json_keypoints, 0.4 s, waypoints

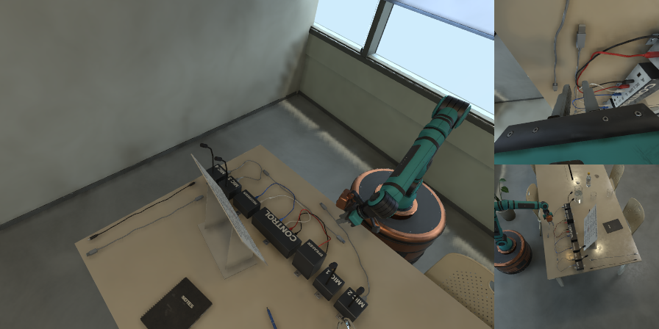R 752 70 847, 18 -46 -87, 94 35 1, 22. Base. Camera 1573 468 1929, -42 -57 -71, -84 53 7
{"arm": {"points": [730.5, 125.8, 950.8, 732.6, 63.2, 846.3, 771.7, 77.7, 846.7]}, "base": [0.0, 0.0, 0.000]}

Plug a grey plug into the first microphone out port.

{"arm": {"points": [714.1, 37.6, 924.3, 688.5, -20.9, 820.6, 730.1, -24.0, 820.5]}, "base": [-0.1, 0.0, 0.000]}
